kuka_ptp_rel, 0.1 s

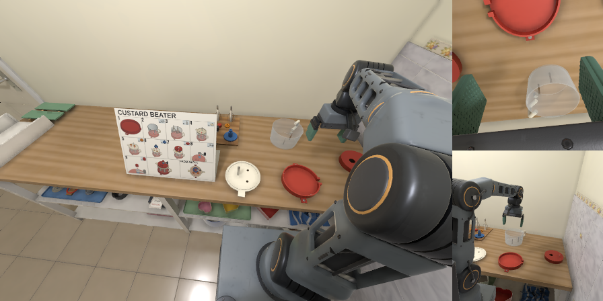R joints 20 0 100 0 81 -20, 411 -127 272, 0 0 -100, 0 100 0, 94. Torso joints 463. Base. Camera 18 173 627, 65 5 -76, 8 -100 0

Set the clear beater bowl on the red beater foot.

PTP_REL {A1 -0.01, A2 0.08, A3 -0.06, A4 0.00, A5 0.00, A6 0.01}
SET_base({forward 2.2, left 0.0, turn_left -0.36})
